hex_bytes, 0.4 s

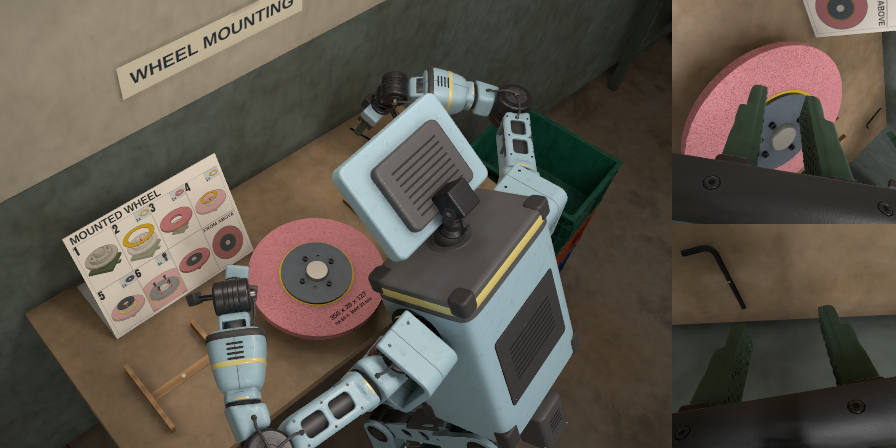R 184 1607 1505, -29 93 22, -59 1 -81, 50. L -122 1485 883, -1 81 58, 5 -58 81, 26. Base. Camera 1733, 5 81 58, 100 -6 0

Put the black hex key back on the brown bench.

947A475598008008008C5800800800800800800C49800800800
